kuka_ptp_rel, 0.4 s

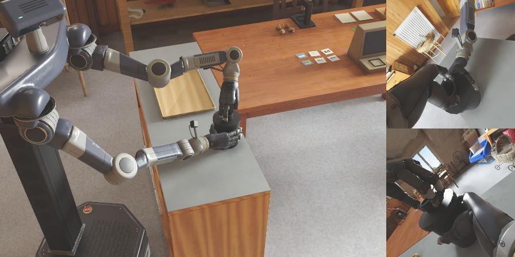R joints -10 49 -70 37 79 14 56, 634 210 75, 19 96 -21, 98 -20 0, 96, tips 15 -9 123, 21 107 123, 5 106 124, -12 105 122, -27 101 104. L joints 2 78 58 23 -22 -105 -109, 628 212 146, 0 0 -100, 5 100 0, 40, tips 17 -19 124, 24 -72 125, 6 -77 125, -11 -42 56, -22 -41 51. Torso joints 540. Base. Camera 726 -1184 1251, -13 76 -64, 99 13 -4

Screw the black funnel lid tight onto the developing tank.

R: PTP_REL {A1 0.05, A2 -0.06, A3 0.09, A4 0.12, A5 0.12, A6 -0.04, A7 -0.26}
R: GRIP(85.6)
L: PTP_REL {A1 -0.08, A2 -0.03, A3 0.03, A4 0.19, A5 -0.02, A6 -0.09, A7 -0.04}
L: GRIP(51.1)
L: SET_thumb({thumb_x 2.1, thumb_y 13.3, thumb_z 1.7})
L: SET_index({index_x 0.5, index_y -9.4, index_z 0.5})
L: SET_middle({middle_x -0.5, middle_y -10.7, middle_z 1.1})
L: SET_ring({ring_x 0.1, ring_y 0.6, ring_z 1.2})
